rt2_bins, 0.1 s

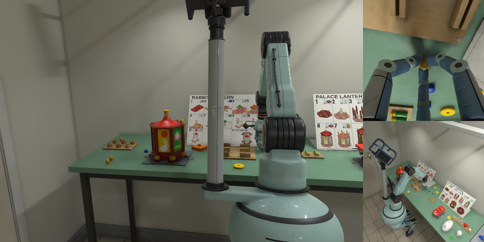R 449 40 823, -1 0 -100, 95 -31 -1, 11, tips 0 -12 146, 12 7 146, -13 7 146. Base. Camera -961 97 1274, 95 24 -21, 24 -97 -4

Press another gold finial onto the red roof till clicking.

0 127 131 137 129 127 131 223 128 128 128 128 128 128 128 128 128 128 128 128
